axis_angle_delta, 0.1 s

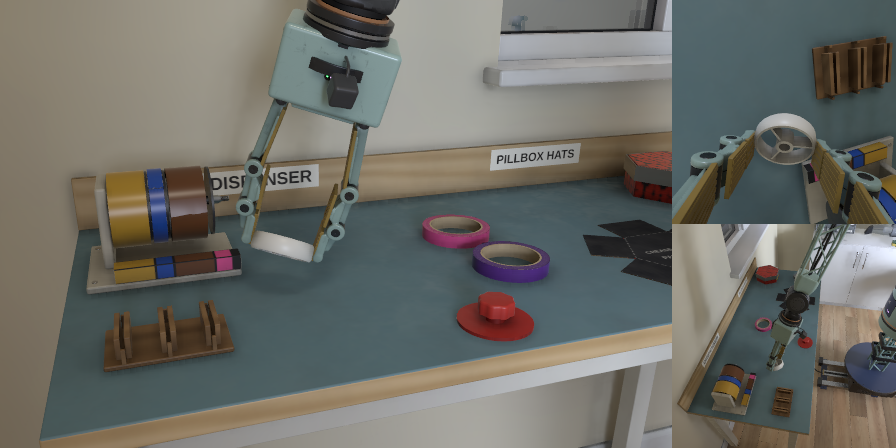R 740 505 91, 24 22 -95, 28 92 29, 72. Camera 52 663 350, 90 -28 -34, -30 -95 0

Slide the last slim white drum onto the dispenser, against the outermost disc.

position: 2.7 -0.3 0.3; rotation: 0.42 0.50 -0.75 14.4; gripper: 6.2
